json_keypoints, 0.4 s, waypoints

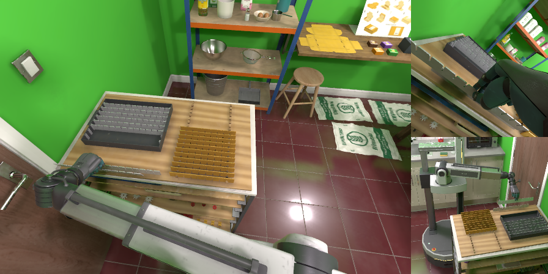R 305 670 973, 24 2 -97, 97 9 24, 0, tips 15 41 122, 23 53 121, 6 53 123, -8 28 65, -17 31 58. Base. Head 10 53. Camera 25 187 1669, 59 11 -80, 18 -98 0
{"arm": {"points": [275.9, 668.1, 1089.9, 295.3, 669.5, 971.1, 314.6, 671.3, 975.9], "thumb": [14.9, 40.6, 121.7], "index": [23.1, 53.3, 120.7], "middle": [5.9, 52.9, 123.0], "ring": [-7.6, 28.4, 65.1], "little": [-16.8, 30.5, 57.6]}, "base": [0.0, 0.0, 0.000], "head": [0.182, 0.933]}

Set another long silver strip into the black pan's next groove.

{"arm": {"points": [283.9, 668.4, 1110.4, 302.4, 669.4, 991.4, 321.8, 671.3, 996.1], "thumb": [16.5, 55.6, 115.0], "index": [22.5, 47.3, 119.0], "middle": [6.0, 44.9, 119.3], "ring": [-7.9, 28.6, 63.8], "little": [-16.1, 30.6, 57.9]}, "base": [0.0, -0.2, 0.000]}
